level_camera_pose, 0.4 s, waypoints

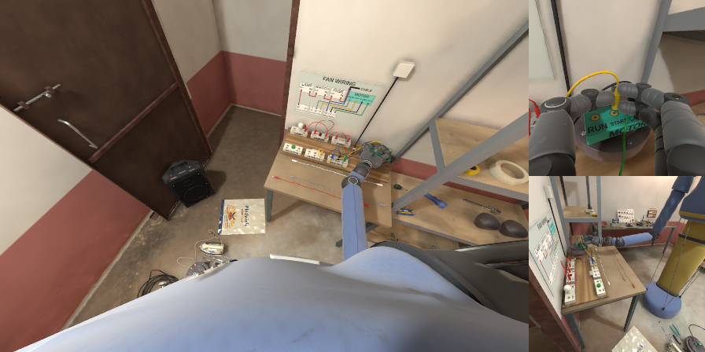R 680 796 698, 69 10 72, 72 -4 -69, 2, tips 0 -14 159, 15 9 160, -15 12 161. Base. Camera 1734, 0 84 54, 100 0 0
R670699424569510572572496431002t500500500i500500500m500500500 B500500500

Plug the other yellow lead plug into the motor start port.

R670700425569510572572495431000t500506496i500496498m500494497
